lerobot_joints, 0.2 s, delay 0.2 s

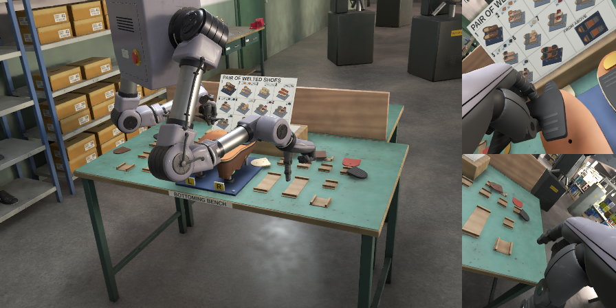R joints -38 15 135 10 -51 0, 307 -289 220, 15 0 -99, 97 18 15, 71, tips 16 -12 123, 26 105 125, 5 44 74, -11 40 66, -27 38 59. L joints -19 8 119 -16 -70 39, 366 356 195, 1 1 -100, -84 -55 -2, 0, tips 10 -40 122, 21 -54 123, 5 -46 62, -12 -43 56, -28 -40 51. Torso joints 662. Base. Camera -546 -1237 837, 49 78 -40, 83 -56 -7
{"right_j1.pos": -37.7, "right_j2.pos": 14.6, "right_j3.pos": 135.0, "right_j4.pos": 10.0, "right_j5.pos": -50.5, "right_j6.pos": -0.2, "right_grip.pos": 74, "right_thumb_x.pos": 15.6, "right_thumb_y.pos": -12.1, "right_thumb_z.pos": 122.7, "right_index_x.pos": 25.8, "right_index_y.pos": 104.6, "right_index_z.pos": 124.7, "right_middle_x.pos": 5.0, "right_middle_y.pos": 43.7, "right_middle_z.pos": 73.8, "right_ring_x.pos": -11.3, "right_ring_y.pos": 40.2, "right_ring_z.pos": 65.6, "right_little_x.pos": -27.0, "right_little_y.pos": 37.6, "right_little_z.pos": 59.1, "left_j1.pos": -18.7, "left_j2.pos": 7.8, "left_j3.pos": 119.0, "left_j4.pos": -15.6, "left_j5.pos": -69.7, "left_j6.pos": 39.1, "left_grip.pos": 0, "left_thumb_x.pos": 10.2, "left_thumb_y.pos": -40.2, "left_thumb_z.pos": 121.6, "left_index_x.pos": 21.1, "left_index_y.pos": -53.7, "left_index_z.pos": 123.2, "left_middle_x.pos": 5.0, "left_middle_y.pos": -45.8, "left_middle_z.pos": 62.3, "left_ring_x.pos": -11.7, "left_ring_y.pos": -42.5, "left_ring_z.pos": 55.8, "left_little_x.pos": -27.7, "left_little_y.pos": -40.1, "left_little_z.pos": 50.7, "t1.pos": 662.5, "forward.pos": 0.0, "left.pos": 0.0, "turn_left.pos": 0.0}

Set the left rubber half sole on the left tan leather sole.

{"right_j1.pos": -37.7, "right_j2.pos": 14.7, "right_j3.pos": 135.0, "right_j4.pos": 10.0, "right_j5.pos": -50.5, "right_j6.pos": -0.1, "right_grip.pos": 74, "right_thumb_x.pos": 15.7, "right_thumb_y.pos": -12.1, "right_thumb_z.pos": 122.7, "right_index_x.pos": 25.8, "right_index_y.pos": 104.5, "right_index_z.pos": 124.8, "right_middle_x.pos": 5.0, "right_middle_y.pos": 43.7, "right_middle_z.pos": 74.0, "right_ring_x.pos": -11.4, "right_ring_y.pos": 40.2, "right_ring_z.pos": 65.8, "right_little_x.pos": -27.1, "right_little_y.pos": 37.4, "right_little_z.pos": 59.1, "left_j1.pos": -18.7, "left_j2.pos": 7.1, "left_j3.pos": 118.3, "left_j4.pos": -16.0, "left_j5.pos": -68.8, "left_j6.pos": 38.7, "left_grip.pos": 0, "left_thumb_x.pos": 11.9, "left_thumb_y.pos": -52.5, "left_thumb_z.pos": 117.3, "left_index_x.pos": 20.2, "left_index_y.pos": -39.7, "left_index_z.pos": 116.2, "left_middle_x.pos": 5.0, "left_middle_y.pos": -45.2, "left_middle_z.pos": 63.2, "left_ring_x.pos": -11.6, "left_ring_y.pos": -42.6, "left_ring_z.pos": 55.8, "left_little_x.pos": -27.3, "left_little_y.pos": -39.4, "left_little_z.pos": 51.3, "t1.pos": 662.4, "forward.pos": 0.2, "left.pos": -0.3, "turn_left.pos": 0.0}
